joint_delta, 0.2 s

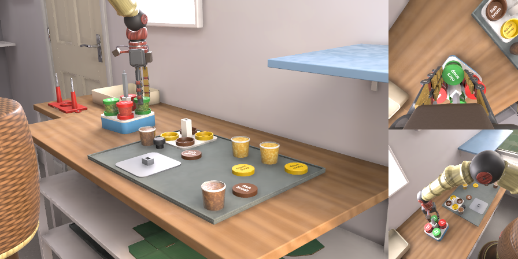R joints -17 39 25 70 0 45 61, 694 200 910, 1 0 -100, -69 -72 0, 57. Torso joints 283. Base. Camera -173 -1149 1259, 61 74 -29, 76 -64 -4

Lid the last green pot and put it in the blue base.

R501501501500504498496514 B500500500
